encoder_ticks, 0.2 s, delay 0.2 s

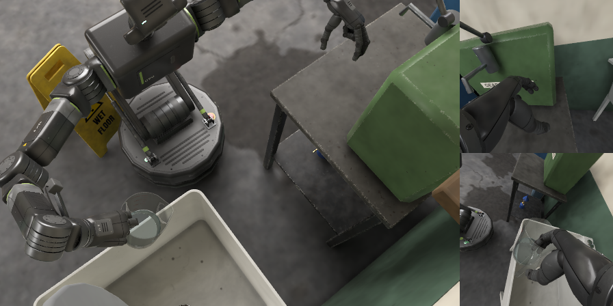R joints 127 53 -75 65 117 -112 -40, 512 -355 1045, -17 -12 -98, 34 93 -17, 42, tips 15 15 124, 24 71 126, 6 72 126, -10 43 56, -22 42 51. L joints 146 86 -86 111 -92 81 -122, 479 398 1078, 35 -36 -86, -90 -40 -19, 78, tips 15 0 124, 24 -93 125, 7 -93 125, -10 -40 66, -22 -39 59. Torso joints 127. Camera 811 -218 1978, -28 20 -94, 60 80 -1
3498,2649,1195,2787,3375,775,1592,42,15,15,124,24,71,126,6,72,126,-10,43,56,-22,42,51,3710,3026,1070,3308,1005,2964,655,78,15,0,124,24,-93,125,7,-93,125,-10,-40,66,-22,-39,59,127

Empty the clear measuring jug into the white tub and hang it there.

3624,2466,863,2562,3311,732,1315,27,18,52,113,22,51,120,5,53,118,-10,44,55,-22,42,51,3710,3027,1070,3308,1006,2964,654,79,15,0,125,24,-93,125,6,-94,126,-10,-40,66,-21,-39,59,128
